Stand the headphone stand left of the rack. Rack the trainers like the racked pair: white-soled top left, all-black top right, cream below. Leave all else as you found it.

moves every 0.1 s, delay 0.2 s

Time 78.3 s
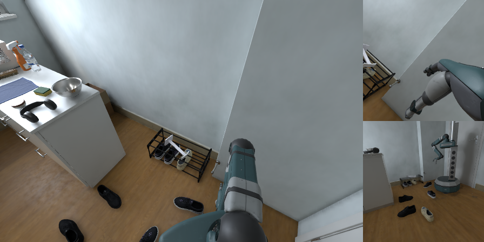C545 R553735336513588546533452582096t515488623i521606624m504606625e561639346 E487545

hold
E510506
E535519
E568537
E596552
E608559
E599554
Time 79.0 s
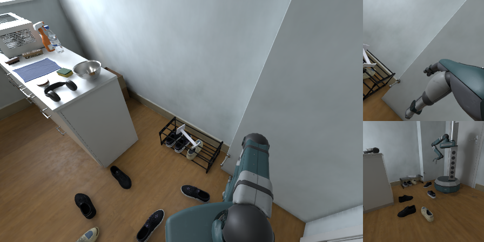C552 R575733323522588543549452573096t515488623i521606624m504606625e585637331 E499552

E570538
hold
hold
hold
hold
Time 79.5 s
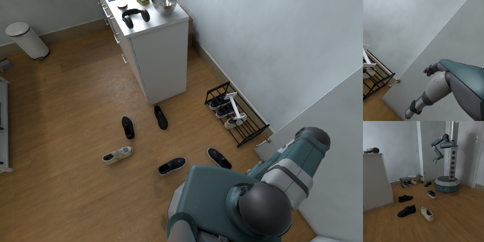C563 R603730294536588532571452551096t515488623i521606624m504606625e614633298 E519563

hold
hold
R491494512495492500500t500502501i500498501m500498500
R481488525489482501500t500512501i500488501m500488500
R472482536484475500500t500511501m500488500
R467480541482471500500t500513500i500488500m500488500
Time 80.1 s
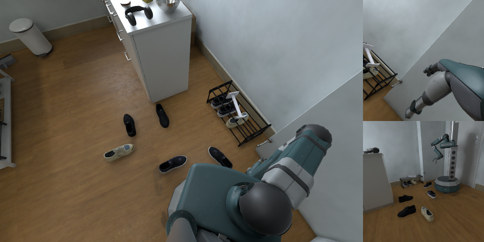C563 R601728297533589530568455558096t515490624i521604625m504605625e614632300 E520563

R461478542481468499500t500511500i500489500m500488500
R456478541482467498500t500512500i500488500m500488500
R452479539483467496500t500513500i500489500m500488500
R451480537484467496500t500504500i500499500m500499500
R448480533484468495500t501515498i500492499m500496499
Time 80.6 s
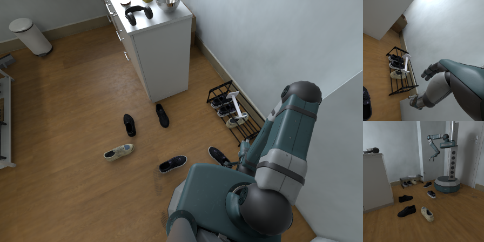C563 R580717318524596514519482596055t515511624i521581626m504582625e583594323 E520563

R445480530485468495500t500503500i500496500m500495500
R443481527486468494500t500502500m500495500
R442482525487469494500t500503500i500496500m500499500
R440482521487469493500t500499500i500499500m500499500
R439482518488470493500i500501500
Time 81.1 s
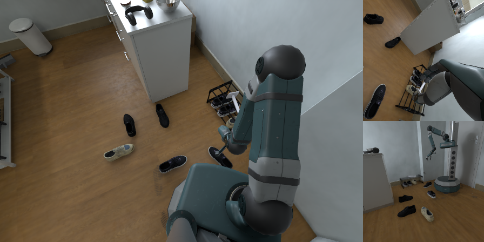C563 R556708331529596504468506594043t515519624i521576626m504577625e557571321 E520563

R438482514489470493500
R437483511490471493500
R436483508490471492500
R435484504490471492500
R435484500491472492500
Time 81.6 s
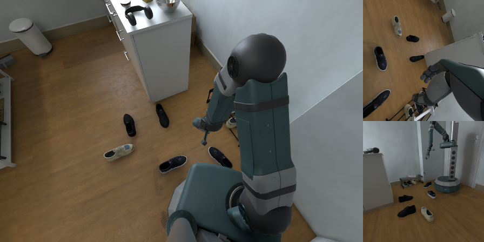C563 R526699339541591503427530562043t515518624i521576625m504576625e534555308 E520563

R436484496491472492500
R436484494492473492500
R437484491492473492500
R442486488493475493500
R447487486494477493500
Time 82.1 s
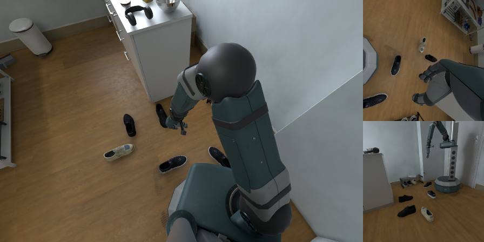C563 R492689338551585514414550509043t515518624i521576625m504576625e515553297 E520563

R454488485494480494500
R459489486495482494500
R465491488496485495500
R471492490497488496500
R478494492497490497500
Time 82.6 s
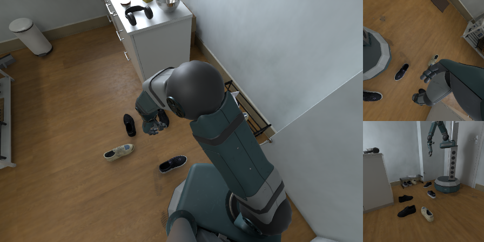C563 R470684331553581523422558476043t515518624i521576625m504576625e505555291 E520563

R483495494498492498500
R490498497499496499500
hold
R500500500
hold
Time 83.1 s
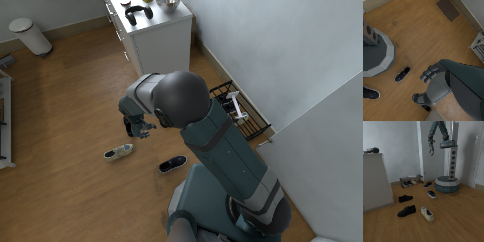C563 R461681328553580528429560463043t515518624i521576625m504576625e499558289 E520563

hold
R500502500
R500506500e500506500
R500510500e500511500
R501514500e501516500
R501518500e500519500
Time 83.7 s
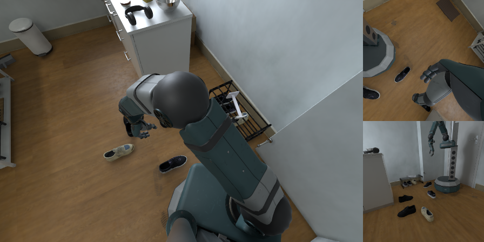C563 R461681328553580528429560464043t515518624i521576625m504576625e499558289 E520563

R500523500e499523501
R500526500e498525502
R500526500e498525502
R500523500e499523501
R500520500e500521500
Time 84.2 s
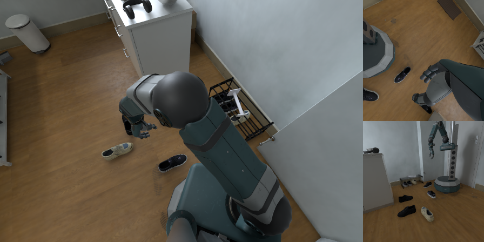C563 R461683328553580528429560463043t515518624i521576625m504576625e499557289 E520563

R500520500e500521500
R500521500e500522500
R500523500e500523500
R500523500e500523500
R501521500e500522500
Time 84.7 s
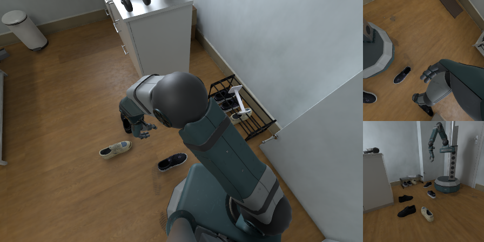C563 R461683328553580528429560464043t515518624i521576625m504576625e498558289 E520563

R501522500e500522500
R500521500e500522500
R500522500e499523500
R500521500e500522500
R500522500e500522500
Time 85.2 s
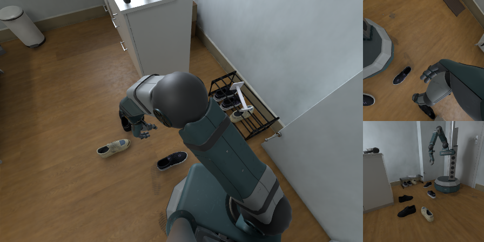C563 R461683328553580528429560464043t515518624i521576625m504576625e498558289 E520563

R500521500e500522500
R500522500e500522500
R500522500e500522500
R500522500e500523500
R500522500e500523500
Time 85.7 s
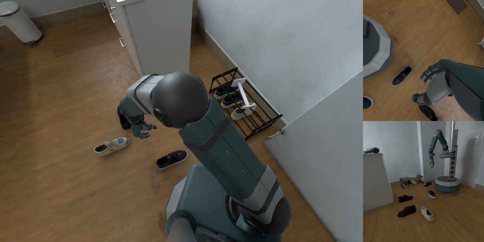C563 R461683328553580528429560464043t515518624i521576625m504576625e498559289 E520563

R500522500e500523500
R500523500e500523500
R500523500e500523500
R500523500e500523500
R501522500e500523500
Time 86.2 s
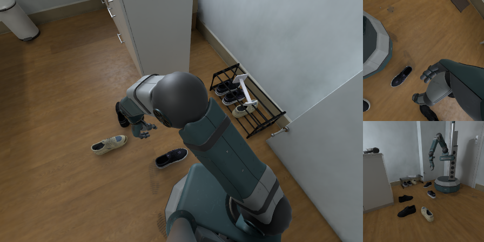C563 R461683329553580528429560464043t515518624i521576625m504576625e498558289 E520563

R501521500e500522500
R500519499e501520499
R500516499e502519498
R500511500e501514499
R500506501e500508500
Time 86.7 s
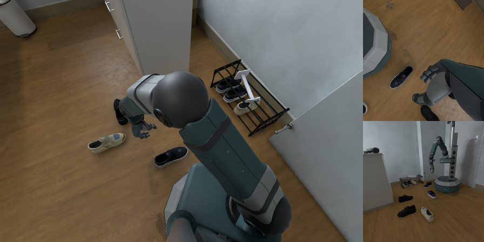C563 R461682328553580528429560464043t515518624i521576625m504576625e499558289 E520563

R500503500
hold
hold
hold
hold
R500503500e500504500
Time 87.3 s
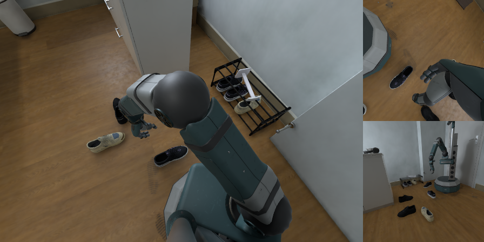C563 R461681328553580528429560464043t515518624i521576625m504576625e499558289 E520563

R500507500e500508500
R500512500e500512500
R500515500e500516500
R500519500e500520500
R500523500e499523501
R500527500e498525502
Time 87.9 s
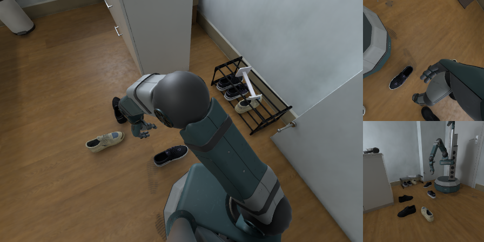C563 R461681328553580528429560464043t515518624i521576625m504576625e499559289 E520563

R500527500e498525502
R500524500e499523501
R500521500e500521500
R500521500e500521500
R501520500e500521500
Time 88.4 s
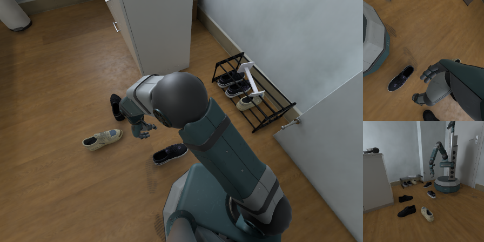C563 R461683328553580528429560464043t515518624i521576625m504576625e498559289 E520563

R500521500e500521500
R500521500e500521500
R500520500e500521500
R500521500e500521500
R500521500e500522500
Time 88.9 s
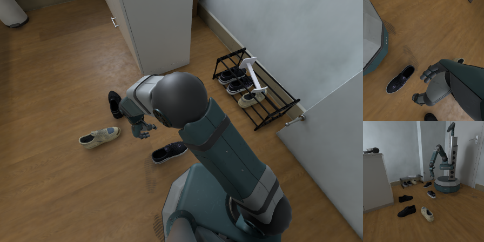C563 R461683328553580528429560464043t515518624i521576625m504576625e498560289 E520563

R500522500e500523500
R500521500e500522500
R500521500e500521500
R500521500e500522500
R501523500e500523500
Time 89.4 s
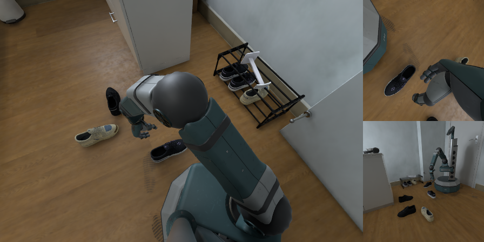C563 R461683328553580528429560464043t515518624i521576625m504576625e498559289 E520563

R500523500e500523500
R500522500e500523500
R500521500e500522500
R500521500e500521500
R500522500e499522500
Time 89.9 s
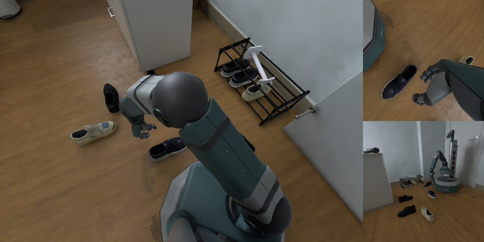C563 R461683328553580528429560464043t515518624i521576625m504576625e498559289 E520563

R500522500e500522500
R500521500e500522500
R500521500e500522500
R500522500e500522500
R500521500e500522500
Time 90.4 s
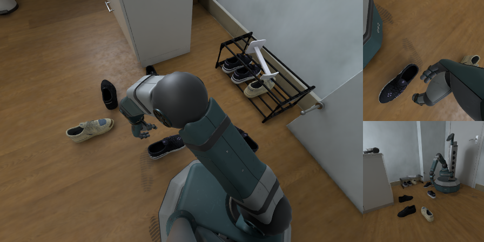C563 R461683328553580528429560464043t515518624i521576625m504576625e498559289 E520563

R500517500e501519499
R500512500e502515498
R500508500e501510499
hold
hold
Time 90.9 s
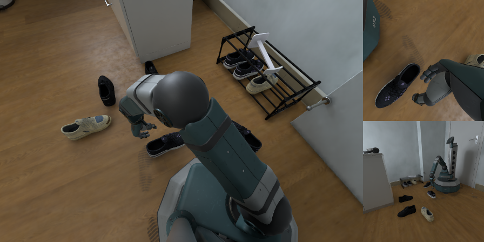C563 R461681328553580528429560464043t515518624i521576625m504576625e499558289 E520563

hold
hold
hold
R507514496
R514529492500501500500
R519538491
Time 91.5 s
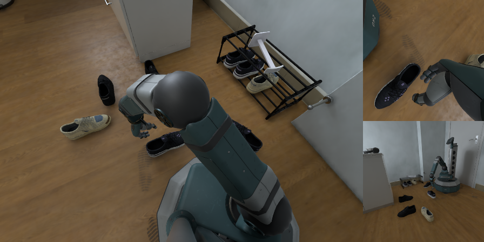C563 R462683328553580528429560464043t515518624i521576625m504576625e499558289 E520563

R521539493500501500500
R522537498500501500500
R521533504
R519528507
R516523507
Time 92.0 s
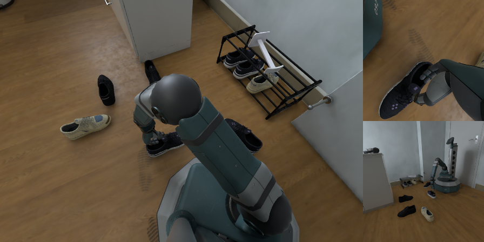C563 R472702326554580526428560465043t515518624i521576625m504576625e496567295 E520563

R513518506
R509513505500500500500
R505507503
hold
R500500500
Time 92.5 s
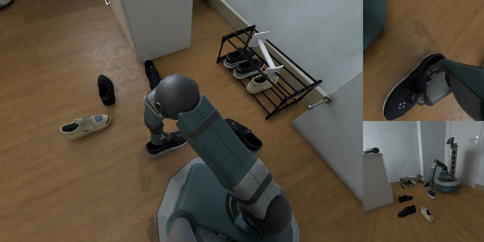C563 R478711329554580526428560465043t515518624i521576625m504576625e497572301 E520563

hold
Rt500504500i500495500m500495500
hold
Rt500504500i500495500m500495500
Rt500504500i500495500m500495500
Ri500495500m500495500
Rt500503500i500495500m500495500
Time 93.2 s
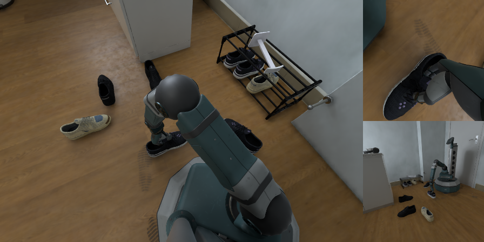C563 R478711329554580526428560465032t516522624i521570625m504570625e497572301 E520563

Rt500503500i500495500m500495500
Rt500504500i500495500m500495500
Ri500494500m500495500
Rt499504500i500494500m500495500
Rt499501500i500499499m500495500
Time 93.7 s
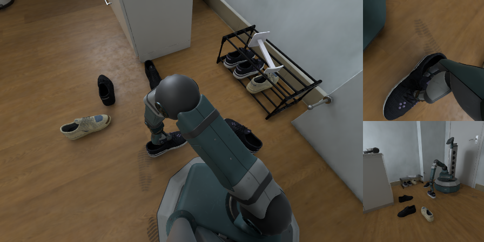C563 R478711329554580526428560465021t516527624i521563626m504563625e497572301 E520563

Rt500503499i500496498m500499499
Rt501509498i500493498m500499499
Rt501512497i500491498m500498498
R500498500
R500489500m500496498
R500477500m500495498
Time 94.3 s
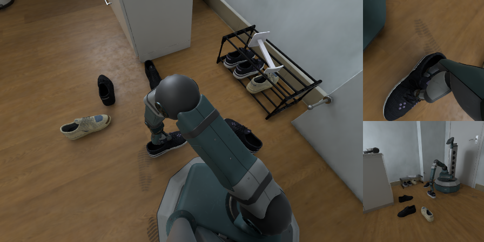C563 R479711329554580526428560465017t516529624i521561626m504561625e497572301 E520563

R500465500
R500457500t502512497i499491497
R499453500t502514496i499490496m500494498
R499454500t502515496i499489496
R499458500
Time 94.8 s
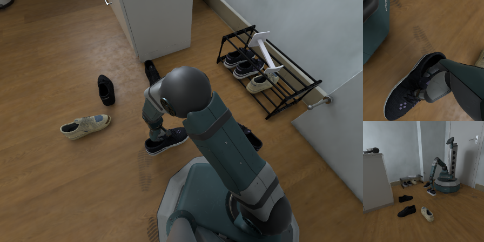C563 R479695329554580527428560465016t515529624i521560626m504561625e501563296 E520563

R500462500
R500467500
R500472500
R499484500
hold
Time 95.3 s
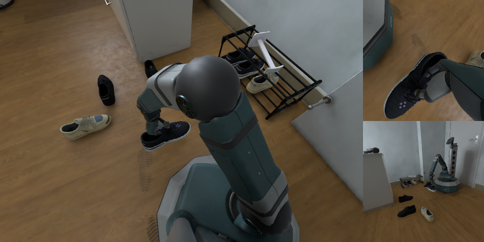C563 R478676329554580527428560465015t515529624i521560625m504560625e509550288 E520563

R500499500
hold
R502500502500501500500
R511503510500505500500
R522505520500509500500
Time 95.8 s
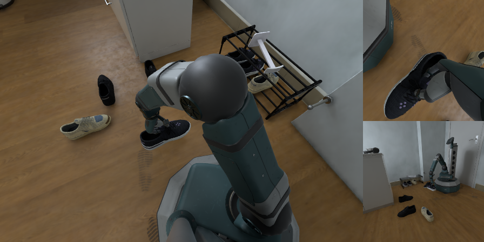C563 R479673329554580526428560465015t515530624i521560625m504560625e510548287 E520563

R533508530500513500500
R539509536500515500500
R543509538500516500500
R545509538500517500500
R545509538501517500500
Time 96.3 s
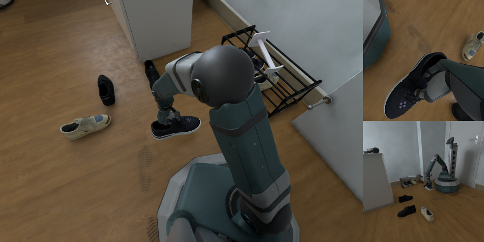C563 R493677342559580515423560480015t515530624i521560625m504560625e515550294 E520563

R546510538501516500500
R546509537501515500500
R547509537501515500500
R548509536501515500500
R549509535501515500500
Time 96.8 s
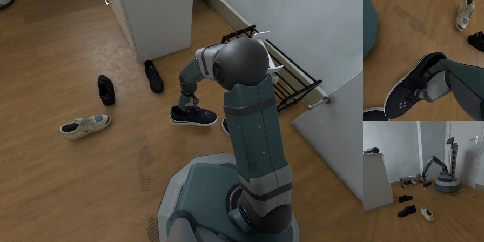C563 R520683362560580496420560505015t515530624i521560625m504560625e530558310 E520563

R550509534501514500500
R550509533501514500500
R550509533501514500500
R551509532500513500500
R551509531500512500500
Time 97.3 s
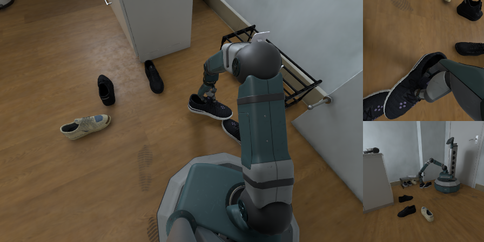C563 R546688379557580481425560526015t515530624i521559625m504560625e544569320 E520563

R552509530501512500500t503515496
R551508528501511500500
R550508527501511500500
R547510524501510500500
R542512521501508500500
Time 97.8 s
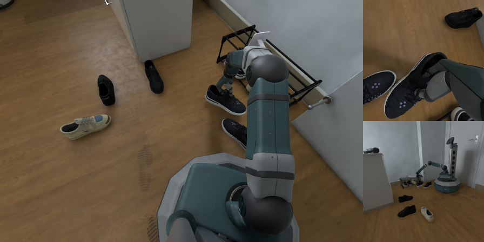C563 R572693394551580469432560542014t516530624i521560625m504560625e559585327 E520563

R530519515501505500500
R518526509501503500500
R507528504
R502526502
R499520501
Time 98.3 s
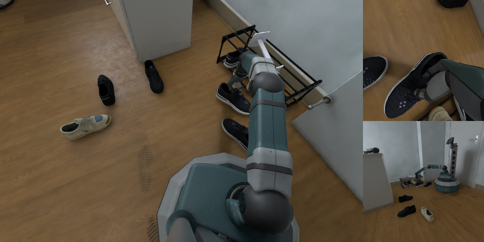C563 R586704400548580464436560548014t516530624i521560625m504560625e566605330 E520563

R499515500
R499508500
R500503500
hold
hold
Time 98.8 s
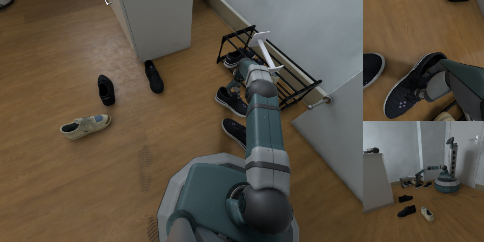C563 R586711400548580465436560548014t516530624i521560625m504560625e566611330 E520563

R500499500t501511497i500493498m500496498
Rt500504499i500498499m500499499
Rt500499500i500501500m500501500
Rt500497500i500503500m500503500
Rt500495500i500504500m500504500
Rt500486500i500515499m500512499
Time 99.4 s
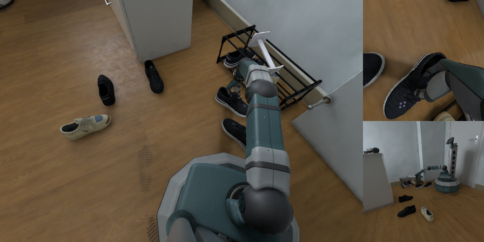C563 R586711400548580465436560548018t516529624i521562626m504562626e566611330 E520563

Rt500490500i500516499m500515499
Ri500510499
Ri500502500m500504500
Ri500498500
R499499500m500498500
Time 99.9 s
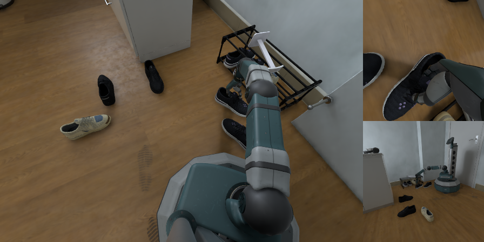C563 R586711400548580465436560548044t516518624i521578625m504577625e566611330 E520563

R495492503500499500500
R491483506500498500500
R486474510500497500500
R483470512500497500500
R485467510500497500500
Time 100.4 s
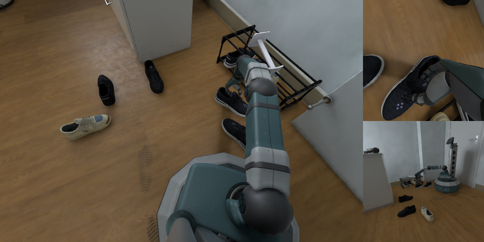C563 R584706402549580466435560547044t516517624i521576625m504576625e565609331 E520563

R489467507
R494469504
R496474503499499500500
R497478502
R498483501
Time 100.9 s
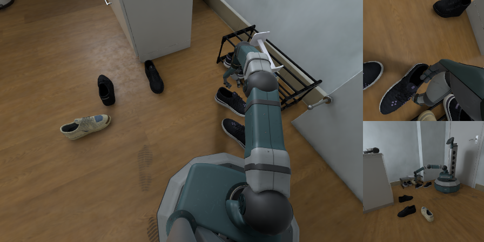C563 R577689406550580468433560545044t516517624i521576625m504576625e561600330 E520563

R499490500
hold
hold
hold
B500500502
B500500508
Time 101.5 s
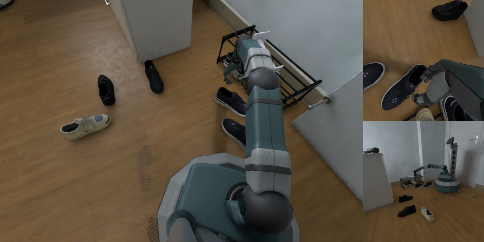C563 R577684407550580468433560544044t516517624i521576625m504576625e561598330 E520563

B500500516
B500500526
R499500500 B500500534
B500500543
R499500500 B500500550
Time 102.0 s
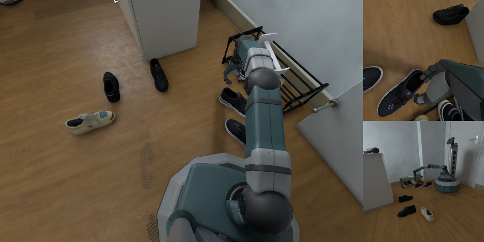C563 R577684407550580468433560544044t516517624i521576625m504576625e562598330 E520563

B500500557
R499500501 B500500563
B500500569
R499500500 B500500575
B500500579
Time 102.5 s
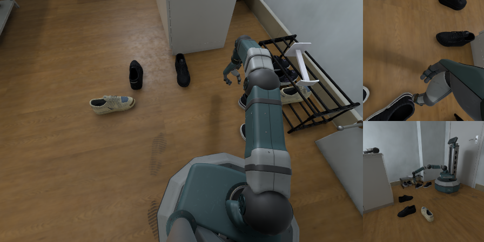C563 R576684407550580468433560544044t516517624i521576625m504576625e563598330 E520563

B500500581
B500500584
B500500586
B500500587
B500500586
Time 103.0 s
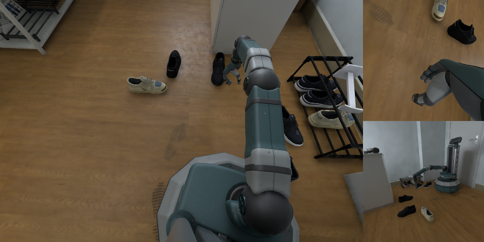C563 R576684407550580468433560544044t516517624i521576625m504576625e560598330 E520563

B500500585
B500500583
B500500580
B500500576
B500500572
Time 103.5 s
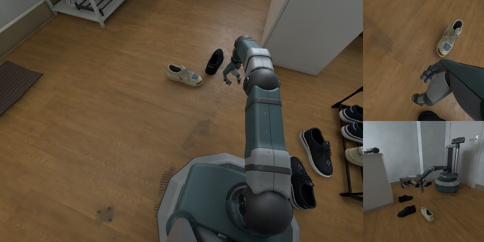C563 R576684407550580468433560544044t516517624i521576625m504576625e560598330 E520563

B500500566
B500500559
B500500551
R501500500 B500500544
B500500536
